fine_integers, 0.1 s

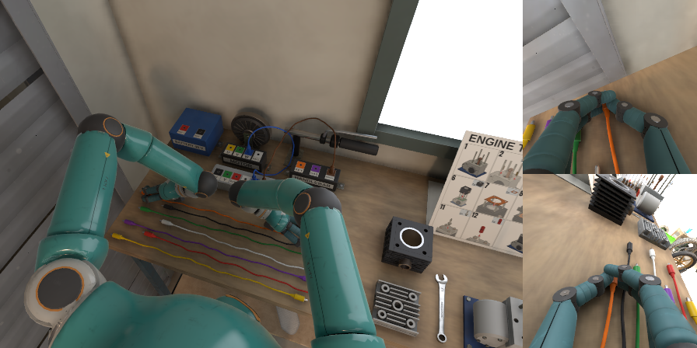R 471 -101 814, -2 -88 -48, -87 -22 44, 0, tips 0 -4 142, 12 0 143, -12 15 147. L 459 415 815, -4 87 -49, 89 -19 -42, 0, tips 0 4 141, 12 0 143, -12 -15 147. Base. Camera 5 -138 1685, 57 22 -79, 34 -94 -2
47076,-10094,81423,18337,-10868,6224,0,0,-366,14190,1151,9,14337,-1152,1519,14717,45851,41543,81451,-18157,-11389,-6122,0,0,390,14144,1152,-10,14287,-1151,-1520,14654,0,0,0

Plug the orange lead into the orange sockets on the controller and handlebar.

46783,-10027,80653,18458,-10941,6139,0,0,1642,12920,1152,-1361,13523,-1151,-1136,13524,45519,41526,80738,-18276,-11501,-5995,0,0,-1492,12910,1152,1221,13573,-1151,974,13519,-11,-3,1
